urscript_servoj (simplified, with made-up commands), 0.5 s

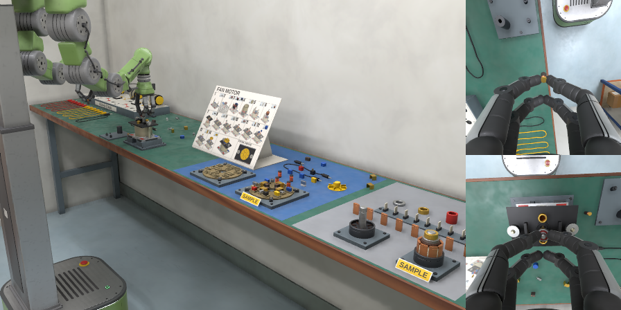R joints -34 16 35 59 125 142 68, 494 82 143, -1 1 -100, 0 100 1, 7, tips 19 -10 144, 18 14 144, -18 6 144, -18 -9 144. L joints 42 -22 78 57 61 -149 11, 371 461 176, 0 -1 -100, -99 14 0, 4, tips 19 10 146, 18 -10 146, -18 -4 145, -18 6 145. Torso joints 758. Base. Camera -548 -1906 641, 58 75 -30, 79 -62 -2
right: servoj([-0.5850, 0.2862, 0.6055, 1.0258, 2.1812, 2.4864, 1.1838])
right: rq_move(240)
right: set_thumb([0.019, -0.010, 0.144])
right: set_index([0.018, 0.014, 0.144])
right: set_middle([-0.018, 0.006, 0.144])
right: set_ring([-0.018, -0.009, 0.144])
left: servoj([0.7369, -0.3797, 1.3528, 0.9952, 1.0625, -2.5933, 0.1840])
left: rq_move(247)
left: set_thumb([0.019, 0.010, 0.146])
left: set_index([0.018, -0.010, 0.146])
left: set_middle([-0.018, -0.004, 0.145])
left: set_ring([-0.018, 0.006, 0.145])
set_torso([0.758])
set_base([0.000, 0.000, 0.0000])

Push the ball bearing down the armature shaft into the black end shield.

right: servoj([-0.5887, 0.2758, 0.6024, 1.0382, 2.1806, 2.4759, 1.1937])
right: rq_move(255)
right: set_thumb([0.019, -0.002, 0.142])
right: set_index([0.018, 0.001, 0.141])
right: set_middle([-0.018, -0.001, 0.140])
right: set_ring([-0.018, 0.000, 0.140])
left: servoj([0.7363, -0.3808, 1.3530, 0.9963, 1.0622, -2.5931, 0.1843])
left: rq_move(255)
left: set_thumb([0.019, -0.003, 0.140])
left: set_index([0.018, 0.010, 0.137])
left: set_middle([-0.018, 0.012, 0.137])
left: set_ring([-0.018, -0.011, 0.137])
set_base([0.000, 0.000, 0.0001])
